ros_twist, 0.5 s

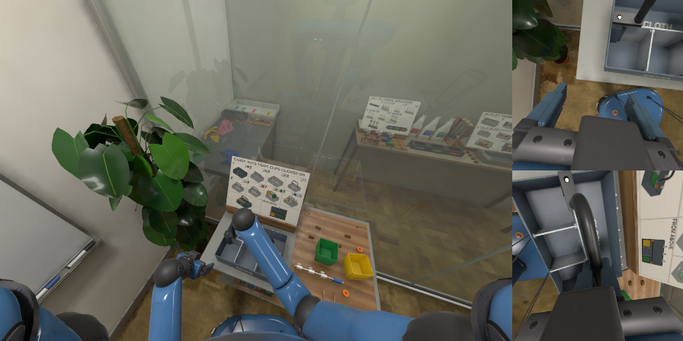R 452 18 276, 26 -10 -96, 90 -33 28, 16. L 346 229 238, 42 -9 -90, -39 -92 -9, 94. Base. Camera 112 0 994, 71 0 -71, 0 -100 0

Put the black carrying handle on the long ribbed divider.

right_twist: {linear: {x: -0.001, y: -0.001, z: -0.035}, angular: {x: 0.00, y: 0.00, z: 0.00}}
right_gripper: {position: 0.000}
left_twist: {linear: {x: 0.000, y: 0.000, z: 0.000}, angular: {x: 0.00, y: 0.00, z: 0.00}}
left_gripper: {position: 0.094}
cmd_vel: {linear: {x: 0.000, y: 0.000}, angular: {z: 0.000}}
